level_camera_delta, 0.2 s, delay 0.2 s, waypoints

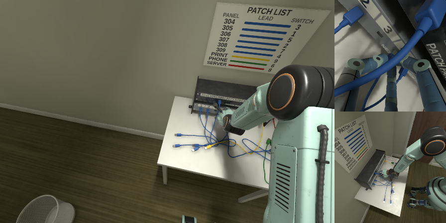R 328 675 508, 19 67 71, 96 -29 1, 8, tips 0 -13 147, 7 5 145, -11 10 147. Base. Camera 758, 0 78 62, 100 0 0

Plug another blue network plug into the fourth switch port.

R501500505500499500492t500506497i498498499m507493496 B500500500
